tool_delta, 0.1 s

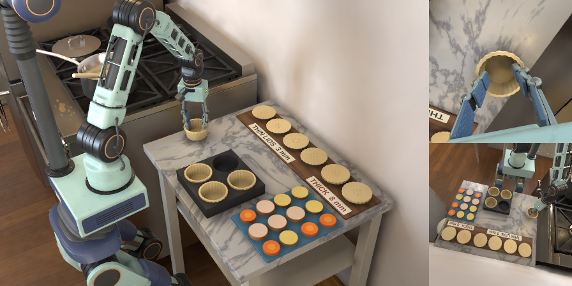R -114 1084 1501, 0 100 0, -96 0 28, 54. Base. Camera 1941, -3 62 79, 100 4 0

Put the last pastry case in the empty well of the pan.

R507495472 B500500500
